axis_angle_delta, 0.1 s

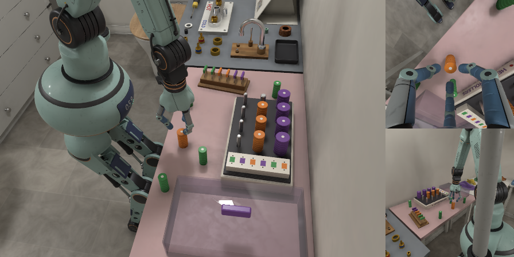R 294 -159 94, -1 0 -100, 97 26 -1, 41, tips 0 -29 146, 24 14 146, -25 15 147. Base. Camera 499 -810 814, -17 65 -74, 98 18 -7

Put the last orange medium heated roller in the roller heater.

position: 0.0 0.0 -1.2; gripper: 3.6; thumb: 0.0 0.4 0.0; index: -0.3 -0.2 0.0; middle: 0.4 -0.3 0.0
